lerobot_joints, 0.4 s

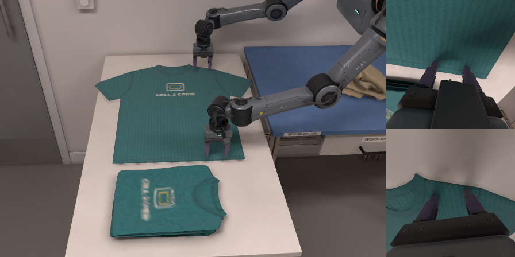R joints 38 16 -2 42 -54 -73 -44, 585 -343 822, 0 0 -100, -100 1 0, 62. L joints 31 6 3 53 -33 -84 -62, 587 274 822, 0 0 -100, -100 0 0, 62. Torso joints 527. Base. Camera 772 1340 1845, -7 -76 -64, -100 7 2
{"right_j1.pos": 37.5, "right_j2.pos": 15.8, "right_j3.pos": -2.1, "right_j4.pos": 41.9, "right_j5.pos": -54.4, "right_j6.pos": -73.1, "right_j7.pos": -44.4, "right_grip.pos": 66, "left_j1.pos": 31.3, "left_j2.pos": 5.7, "left_j3.pos": 2.6, "left_j4.pos": 52.9, "left_j5.pos": -33.5, "left_j6.pos": -83.5, "left_j7.pos": -61.8, "left_grip.pos": 66, "t1.pos": 527.4, "forward.pos": 0.0, "left.pos": 0.0, "turn_left.pos": 0.0}

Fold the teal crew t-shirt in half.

{"right_j1.pos": 37.7, "right_j2.pos": 16.0, "right_j3.pos": -3.4, "right_j4.pos": 40.5, "right_j5.pos": -52.5, "right_j6.pos": -71.6, "right_j7.pos": -45.6, "right_grip.pos": 66, "left_j1.pos": 31.5, "left_j2.pos": 6.0, "left_j3.pos": 1.8, "left_j4.pos": 51.7, "left_j5.pos": -32.9, "left_j6.pos": -82.3, "left_j7.pos": -62.0, "left_grip.pos": 66, "t1.pos": 527.4, "forward.pos": -0.2, "left.pos": 0.2, "turn_left.pos": 0.0}
